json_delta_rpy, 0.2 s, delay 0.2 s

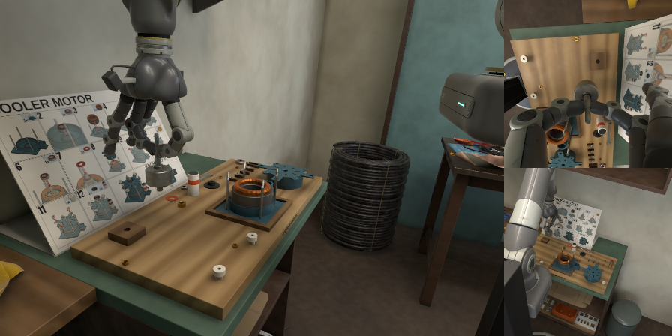R 651 129 186, 1 1 -100, 98 -22 1, 5, tips 0 -17 157, 30 99 175, 0 12 160, -30 108 170. Camera 305 635 379, 28 -90 -34, -95 -32 6

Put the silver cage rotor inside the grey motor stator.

{"arm": {"position": {"x": -28.4, "y": -34.0, "z": 6.8}, "rotation": {"roll": -0.1, "pitch": 0.0, "yaw": -0.2}, "grip": 0.00}}
